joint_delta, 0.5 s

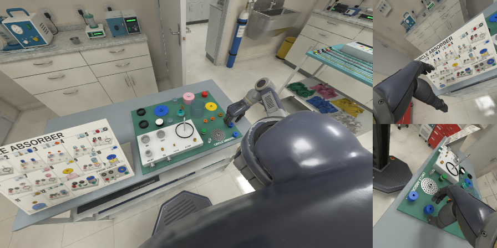R joints 89 56 -66 66 85 -106 -104, 335 -487 54, 0 0 -100, 21 98 0, 41, tips 15 19 124, 24 75 125, 6 75 125, -10 40 66, -21 39 60. L joints -91 -66 146 124 82 -114 16, 319 369 309, 0 0 -100, -100 0 0, 96, tips 15 12 123, 21 -106 124, 4 -106 125, -13 -107 122, -28 -104 102. Torso joints 559. Base. Head -30 54. Camera 95 -37 630, 51 -30 -81, -50 -86 0

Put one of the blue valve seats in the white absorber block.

R501482495488487516479488t500509499i500495499m500495499r500500499l500500498 B500500500
